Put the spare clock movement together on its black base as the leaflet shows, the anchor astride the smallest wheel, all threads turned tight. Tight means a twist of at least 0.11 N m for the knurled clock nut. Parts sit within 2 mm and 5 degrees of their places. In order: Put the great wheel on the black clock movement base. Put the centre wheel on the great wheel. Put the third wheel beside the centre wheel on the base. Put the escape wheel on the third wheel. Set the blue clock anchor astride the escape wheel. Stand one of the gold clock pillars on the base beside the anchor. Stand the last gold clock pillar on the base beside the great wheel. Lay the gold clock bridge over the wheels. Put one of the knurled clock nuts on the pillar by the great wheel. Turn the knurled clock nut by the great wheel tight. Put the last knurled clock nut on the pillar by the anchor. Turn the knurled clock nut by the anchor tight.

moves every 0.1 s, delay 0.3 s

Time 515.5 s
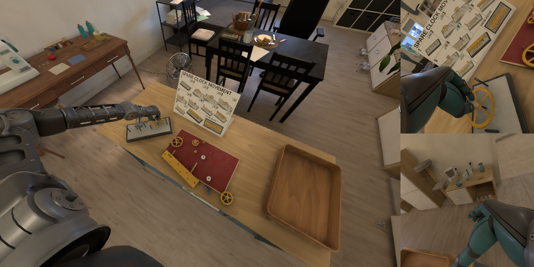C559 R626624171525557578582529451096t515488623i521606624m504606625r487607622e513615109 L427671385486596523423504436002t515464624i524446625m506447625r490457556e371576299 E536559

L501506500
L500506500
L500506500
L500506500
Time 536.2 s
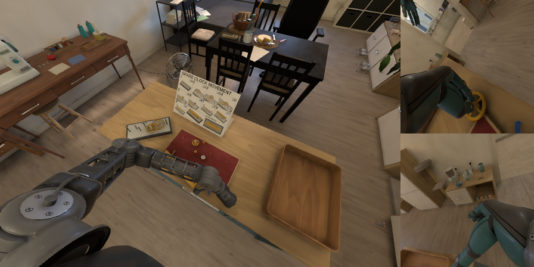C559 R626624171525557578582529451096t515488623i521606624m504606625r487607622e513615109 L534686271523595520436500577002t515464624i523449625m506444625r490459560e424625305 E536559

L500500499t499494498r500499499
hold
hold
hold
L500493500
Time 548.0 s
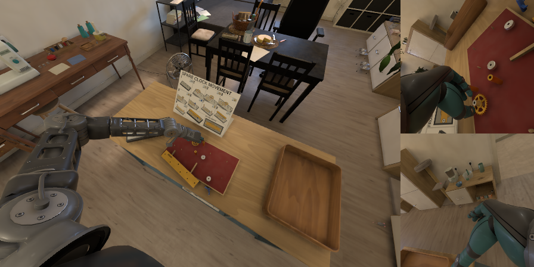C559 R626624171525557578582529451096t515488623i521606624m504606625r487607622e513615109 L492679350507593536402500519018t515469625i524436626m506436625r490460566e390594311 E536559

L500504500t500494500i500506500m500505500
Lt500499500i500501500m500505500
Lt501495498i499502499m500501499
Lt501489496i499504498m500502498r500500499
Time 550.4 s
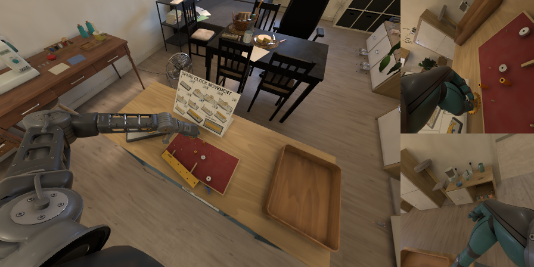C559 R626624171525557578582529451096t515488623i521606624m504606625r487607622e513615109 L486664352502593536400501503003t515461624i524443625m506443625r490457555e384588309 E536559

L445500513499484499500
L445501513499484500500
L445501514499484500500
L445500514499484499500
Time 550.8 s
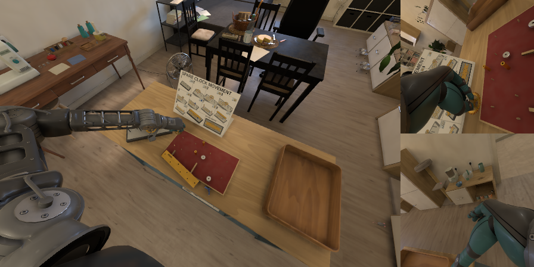C559 R626624171525557578582529451096t515488623i521606624m504606625r487607622e513615109 L462660357494594534403502478003t515461624i524443625m506443625r490457555e371573300 E536559

L444500514499484499500e488481482
L444500513499484499500
L445500514499484499500
L445501514499484500500
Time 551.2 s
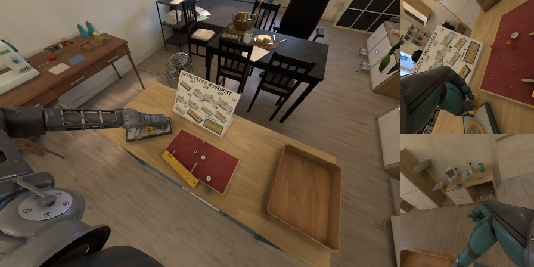C559 R626624171525557578582529451096t515488623i521606624m504606625r487607622e513615109 L442660362489595531409503459003t515461624i524443625m506443625r490457555e367565294 E536559

L447501514499485500500
L449502512499486499500
L456504510500487499500
L464507509500489500500
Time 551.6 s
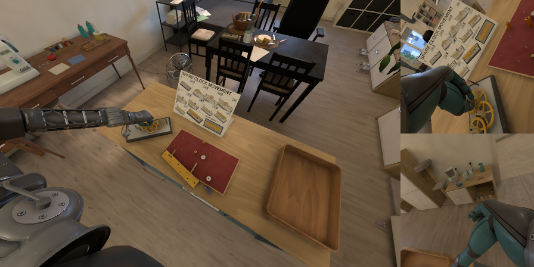C559 R626624171525557578582529451096t515488623i521606624m504606625r487607622e513615109 L419660367484595526421503439003t515461624i524443625m506443625r490457555e363559288 E536559

L478511506500492500500
L489512504500495500500
L497508502500497500500
hold
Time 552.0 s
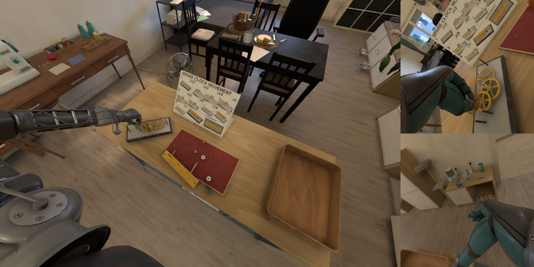C559 R626624171525557578582529451096t515488623i521606624m504606625r487607622e513615109 L401662371481595522432503427003t515461624i524443625m506443625r490457555e361557284 E536559

hold
hold
L500500500
L498502500497500499500
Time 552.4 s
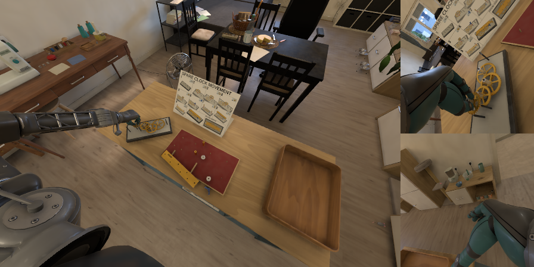C559 R626624171525557578582529451096t515488623i521606624m504606625r487607622e513615109 L400665372480596522435504424003t515461624i524443625m506443625r490457555e361560285 E536559

L498503500495500498500
L499504500
L501503501
L501503500
L500503500
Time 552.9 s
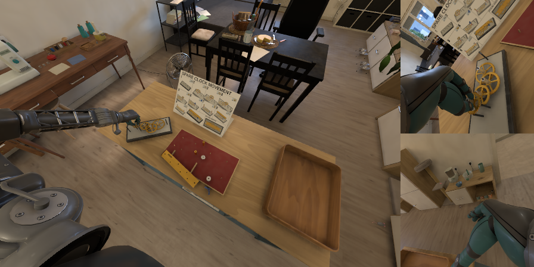C559 R626624171525557578582529451096t515488623i521606624m504606625r487607622e513615109 L399666372481596518435502424003t515461624i524443625m506443625r490457555e363558287 E536559

L499503500
L500504500
L500500500
Li499508497m500503499
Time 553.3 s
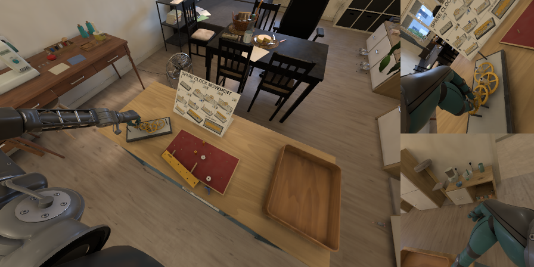C559 R626624171525557578582529451096t515488623i521606624m504606625r487607622e513615109 L400667372482597518435501424003t515461624i524443625m506443625r490457555e363559288 E536559

hold
hold
hold
hold
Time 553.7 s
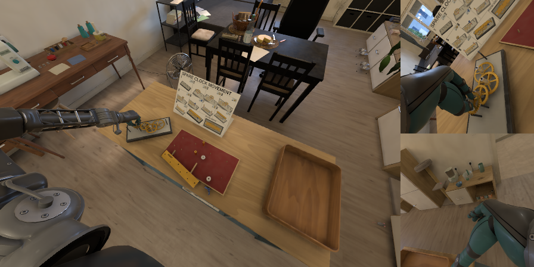C559 R626624171525557578582529451096t515488623i521606624m504606625r487607622e513615109 L400667372482597518435501424003t514461624i524443625m506443625r490457555e363559288 E536559

hold
L500500500
L500499500
L500498500501500500500
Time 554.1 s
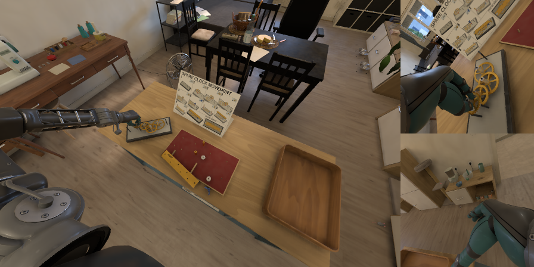C559 R626624171525557578582529451096t515488623i521606624m504606625r487607622e513615109 L400667372482597518435501424002t514461624i525444625m506443625r490457555e363559288 E536559

L500498499503500500500
L501500500
L501502500
L501503500
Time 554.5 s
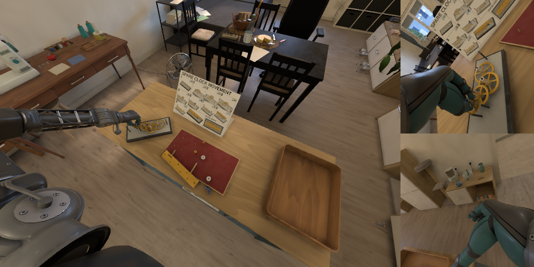C559 R626624171525557578582529451096t515488623i521606624m504606625r487607622e513615109 L399667372481597518435502424002t514461624i525444625m506443625r490457555e363559287 E536559

L500502500
L500503500t503489497m500505498
L500503500
L500504500
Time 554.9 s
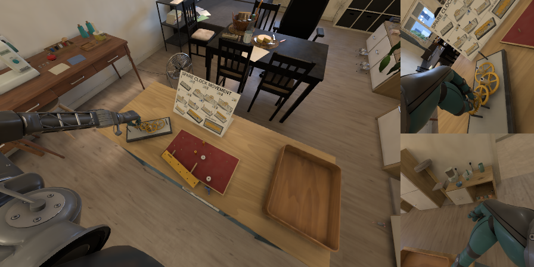C559 R626624171525557578582529451096t515488623i521606624m504606625r487607622e513615109 L400667372482596520435503424002t514461624i525444625m506443625r490457555e362561286 E536559

L500505500
L500506500
L500506500
L500506500
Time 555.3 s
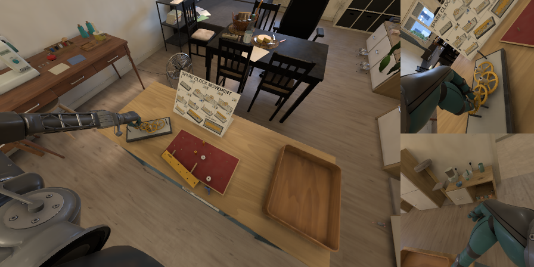C559 R626624171525557578582529451096t515488623i521606624m504606625r487607622e513615109 L400669372482596520435503424002t515461625i525444625m506443625r490457555e362562286 E536559

L501505500
L501505500
L500506500501500500500
L500506500
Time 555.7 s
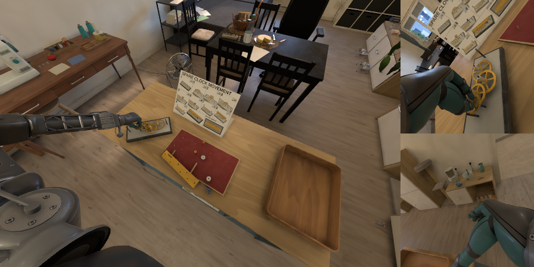C559 R626624171525557578582529451096t515488623i521606624m504606625r487607622e513615109 L400672372482596520435503424002t515461625i525444625m506443625r490457555e362564287 E536559

L500506500
L500506501
L501506501
L501505500
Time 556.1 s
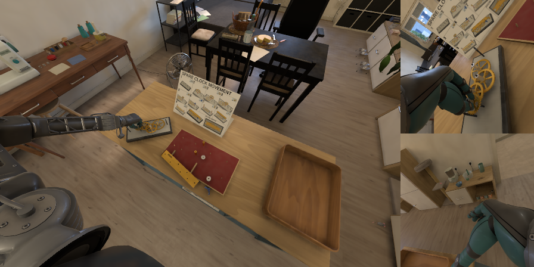C559 R626624171525557578582529451096t515488623i521606624m504606625r487607622e513615109 L400674372482596521435504424002t515461625i525444625m506443625r490457555e362566287 E536559

L501505500
L500506500
L500506500
L501506500
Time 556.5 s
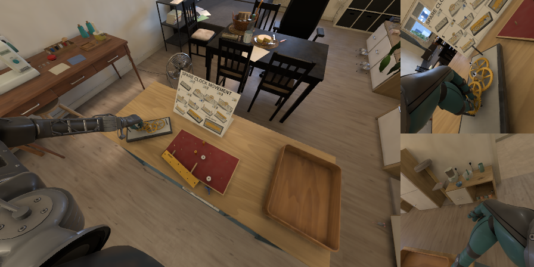C559 R626624171525557578582529451096t515488623i521606624m504606625r487607622e513615109 L400676372482596521435504424002t515462625i525444625m506444625r490457555e362567288 E536559

L501504501
hold
hold
hold
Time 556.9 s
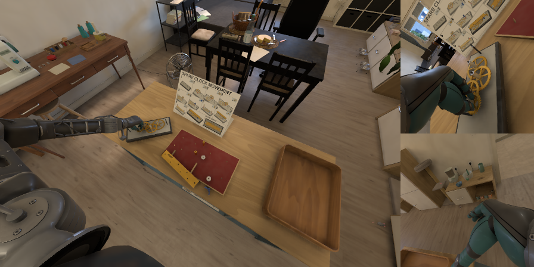C559 R626624171525557578582529451096t515488623i521606624m504606625r487607622e513615109 L400679372482596521435504424002t515462625i525444625m506444625r490457555e363569288 E536559

L500501500t501494498i499503499m500502499
Lt500499500i500500501m500501500
L500500500t500502500i500498500m500498500
Lt500504500i500496500m500495500
Lt500511499i501490499m500489500r500501503
Lt500512499i500488500m500488500r500501505
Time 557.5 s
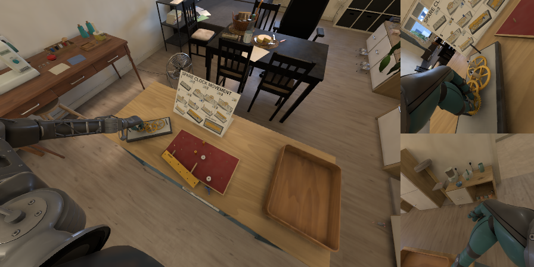C559 R626624171525557578582529451096t515488623i521606624m504606625r487607622e513615109 L400679372482596521435504424004t515463625i525444625m506444625r490457555e363570289 E536559

Lt500508499i499493500m500494500r500501505
Lt500502500r500501506
Lm500499501r500501505
Lr500501504
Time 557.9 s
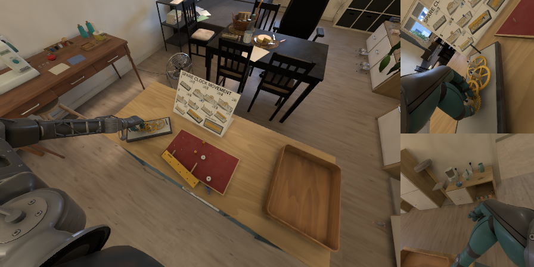C559 R626624171525557578582529451096t515488623i521606624m504606625r487607622e513615109 L400679372482596521435504424023t515472624i525435625m506434625r490458558e363569289 E536559

hold
L501499500
L501494500
L500485500
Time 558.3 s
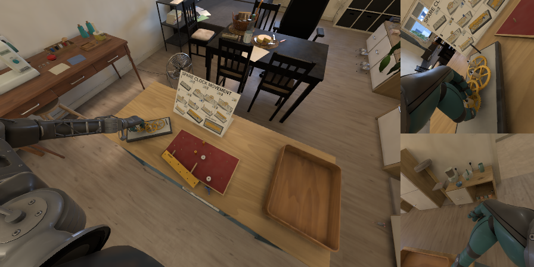C559 R626624171525557578582529451096t515488623i521606624m504606625r487607622e513615109 L399679372482596521435504424027t515474624i524432625m506433625r490460565e363569289 E536559

L504477497500502500500
L513471491500506500500
L527475483499510500500
L539485475499513500500
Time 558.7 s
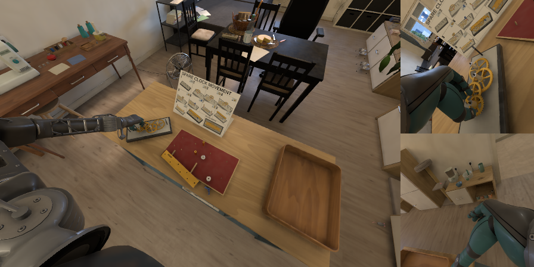C559 R626624171525557578582529451096t515488623i521606624m504606625r487607622e513615109 L400675372482596521435504424027t515474624i524432625m506432626r490460566e362568288 E536559

L546494470500515500500
L549498468500515500500
L549499468500515500500
L549500469500515500500
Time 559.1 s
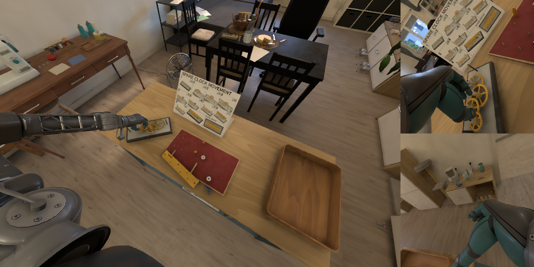C559 R626624171525557578582529451096t515488623i521606624m504606625r487607622e513615109 L412666364485596523424503435027t515474624i524432625m506432626r490460566e362560286 E536559

L548500469500515501500
L548500468500515501500
L547500467500515500500
L546500466500515500500
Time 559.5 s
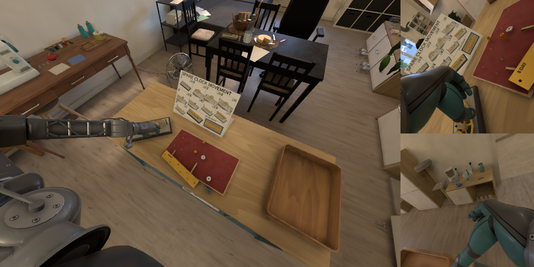C559 R626624171525557578582529451096t515488623i521606624m504606625r487607622e513615109 L432666352489596526412503452027t515474624i524432625m506432626r490460566e362561287 E536559

L545500464500516500500
L545500463500516500500
L543500462500515500500
L542499462500515500500
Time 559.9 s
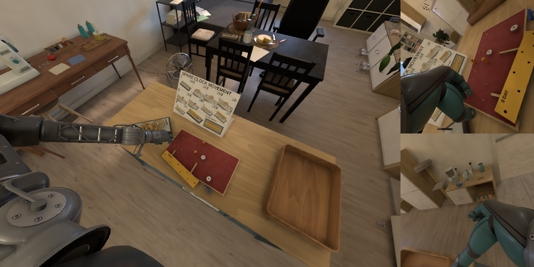C559 R626624171525557578582529451096t515488623i521606624m504606625r487607622e513615109 L452666338494596528404502472027t515474624i524432625m506432626r490460566e365565291 E536559

L541499460500515500500
L541499459500515500500
L540499459501515500500e521523519
L539500459501515500500
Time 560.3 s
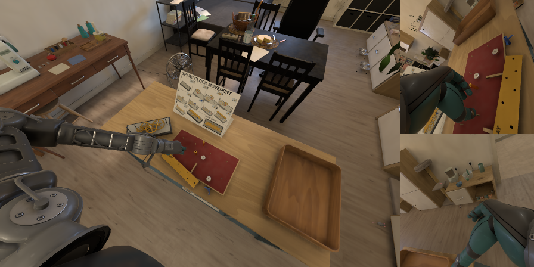C559 R626624171525557578582529451096t515488623i521606624m504606625r487607622e513615109 L470666323500596529400502494027t515474624i524432625m506432626r490460566e369572297 E536559

L539499459501515500500
L539500458500515501500
L539501458500516500500
L539503458500516500500
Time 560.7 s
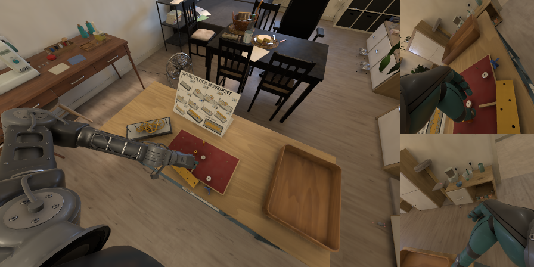C559 R626624171525557578582529451096t515488623i521606624m504606625r487607622e513615109 L487666306506595530401501515027t515474624i524432625m506432626r490460566e377581305 E536559

L535510462500515500500
L530521467500513500500e540526510
L521527477500511500500
L511527488501509500500
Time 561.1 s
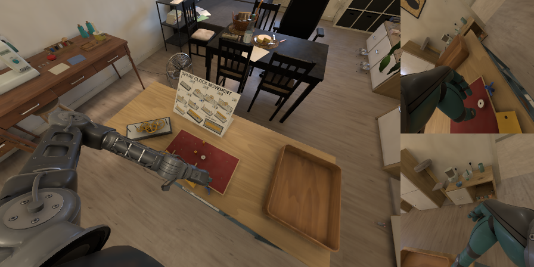C559 R626624171525557578582529451096t515488623i521606624m504606625r487607622e513615109 L503667289511595528407500536027t515474624i524432625m506432626r490460566e392593312 E536559

L503520496500506500500
hold
L500502500
hold
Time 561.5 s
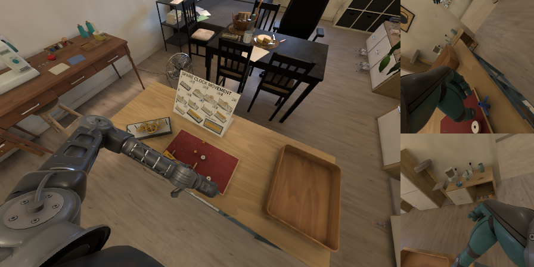C559 R626624171525557578582529451096t515488623i521606624m504606625r487607622e513615109 L511677281515595527413500550027t515474624i524432625m506432626r490460566e405602315 E536559

hold
L499506500t500494500i500504500m500505500
L499512501
L500515500t500495500i500504500m500506500
L501514500t500495500i500504500m500506500
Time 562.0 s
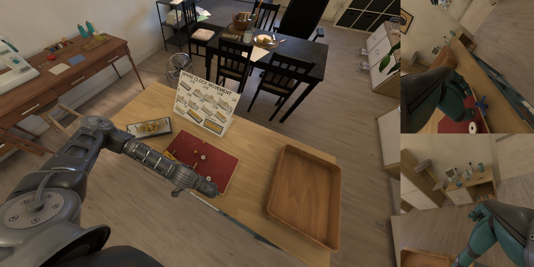C559 R626624171525557578582529451096t515488623i521606624m504606625r487607622e513615109 L511679280515595526414500551027t515474624i524432625m506432626r490460566e406603315 E536559

L500512500t500495500i500504500m500506500
L500508500t500495500i500504500m500506500
L500504500t500495500i500504501m500506500
Lt500495500i500504501m500506500
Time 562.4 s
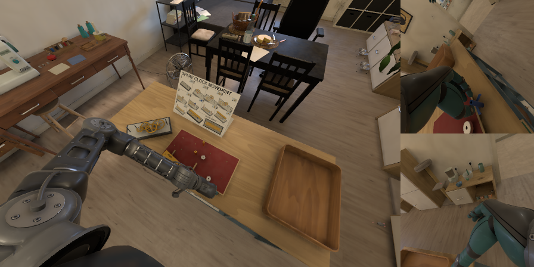C559 R626624171525557578582529451096t515488623i521606624m504606625r487607622e513615109 L511685281515595526414500551012t515467625i524438625m506440626r490460566e406606314 E536559

Lt500500499i500504500m500501500
Lt501495498i499503498m500502498
Lt501490497i499504498m500504497r500500498
Lt501490497i499503498r500500497
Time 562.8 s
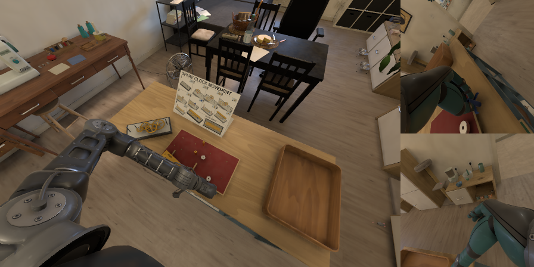C559 R626624171525557578582529451096t515488623i521606624m504606625r487607622e513615109 L511686281516595526414500551005t515463625i524441626m506445626r490460566e407606314 E536559

Lr500500497
Li499506498r500500497
Li498507498m500502499r500500497
Lt501494498r500500497
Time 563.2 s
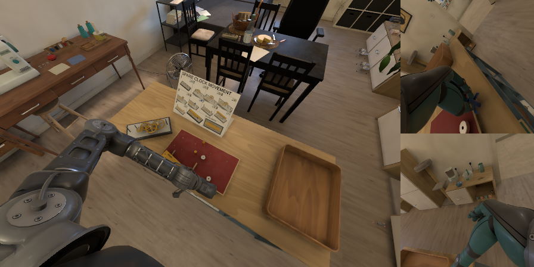C559 R626624171525557578582529451096t515488623i521606624m504606625r487607622e513615109 L511686281515595526414500551002t515462624i524441626m506447625r490460564e407606314 E536559

hold
Lm500501500r500499498
L500499500
L500493500
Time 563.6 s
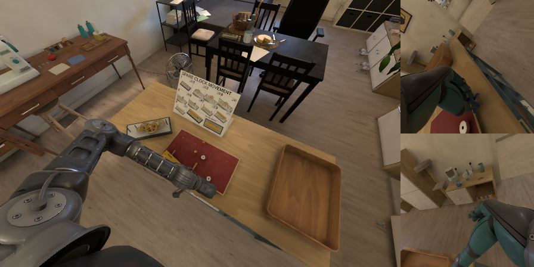C559 R626624171525557578582529451096t515488623i521606624m504606625r487607622e513615109 L511686281515595526414500551001t515461624i524441626m506447624r490460560e407606314 E536559

L500485500r500499498
L500475501500497500500
L499467502500492500500
L496459508499487500500
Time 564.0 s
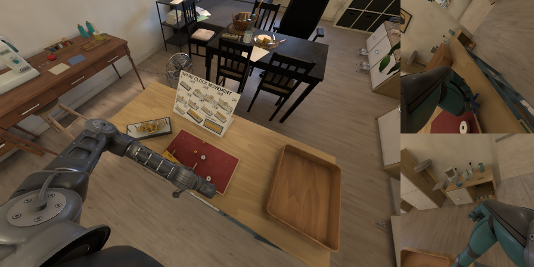C559 R626624171525557578582529451096t515488623i521606624m504606625r487607622e513615109 L511685281515595526414500551002t515461624i524441626m506447625r490459558e406606314 E536559

L492455515498484501500
L486460528498482501500
L480471539498480501500
L475485547498480500500t501491497i499508497r500499500e469472493
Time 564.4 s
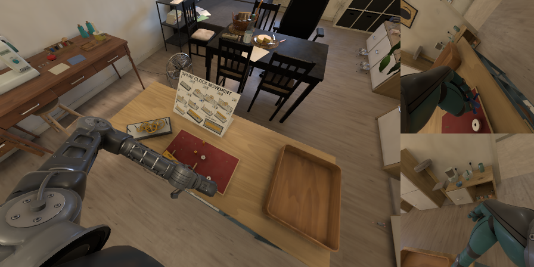C559 R626624171525557578582529451096t515488623i521606624m504606625r487607622e513615109 L510673282513595527409500542002t515461624i524441626m506447625r490458556e403602314 E536559

L473494550498480500500t501493498i499507498
L473500552498480500500
L473500552498480500500
L473501551499480500500
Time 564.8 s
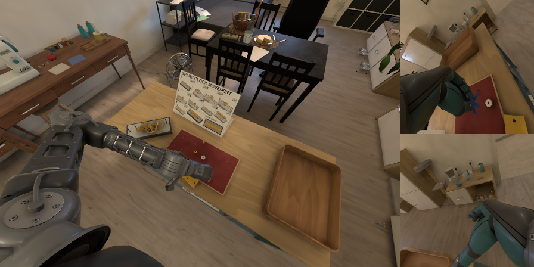C559 R626624171525557578582529451096t515488623i521606624m504606625r487607622e513615109 L502660296505596526401501516001t515461624i524441626m506447625r490458556e392592313 E536559

L473501551499480500500
L473501551499480499500
L473500551498480499500
L472500552498480499500
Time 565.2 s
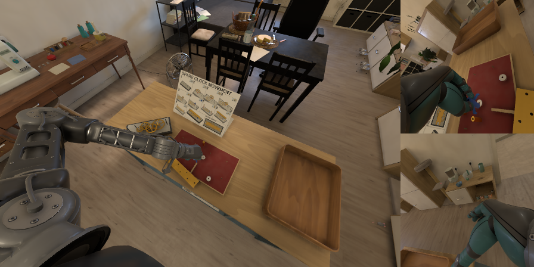C559 R626624171525557578582529451096t515488623i521606624m504606625r487607622e513615109 L490659317498597524401501487001t515461624i525442626m506447625r490457556e382584308 E536559

L472500552499480499500
L470500550499480499500
L467500547499480499500
L462500544499480499500
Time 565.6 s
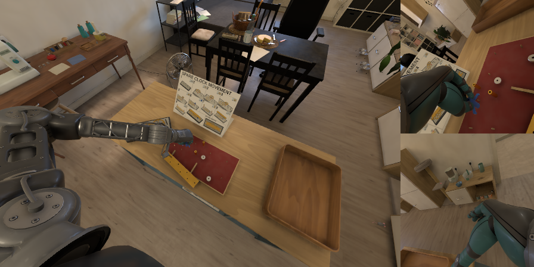C559 R626624171525557578582529451096t515488623i521606624m504606625r487607622e513615109 L479660338493598520408502460001t515461624i525442626m506447625r490457556e377579305 E536559

L458500540499481499500
L453501534499481499500
L450500529500480499500
L447500522500480499500
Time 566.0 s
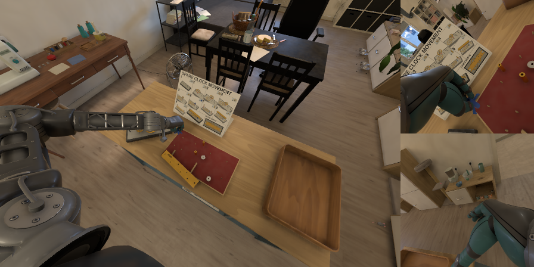C559 R626624171525557578582529451096t515488623i521606624m504606625r487607622e513615109 L465659357490598516423502436001t515461624i525442626m506447625r490457556e374576303 E536559

L445500517499480498500i498507497m499500500
L443501512499480498500
L442500508500480499500
L442500506500480499500e487487482
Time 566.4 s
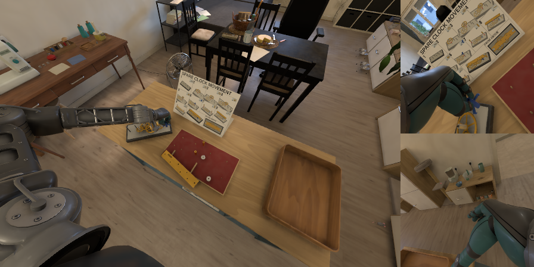C559 R626624171525557578582529451096t515488623i521606624m504606625r487607622e513615109 L442659370488599511447503415001t515461624i525442626m506447625r490457556e369569297 E536559

L442501506500480499500
L445501506500481498500
L446502505500482499500
L454504504500484499500
